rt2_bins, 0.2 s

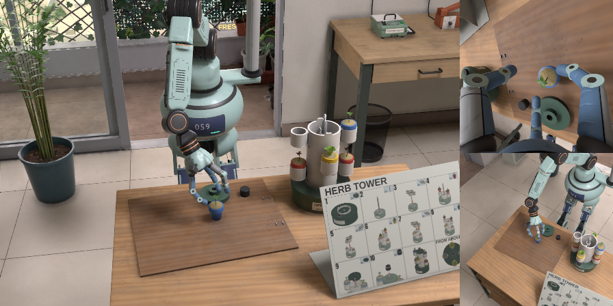R 570 -32 106, 36 41 -84, -54 -63 -55, 74, tips 0 -44 146, 39 22 147, -39 22 147. Base. Camera 2030 -200 1142, -85 12 -52, 16 99 -2

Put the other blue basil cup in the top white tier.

0 132 130 111 128 128 128 123 128 128 128 128 128 128 128 128 128 128 128 128
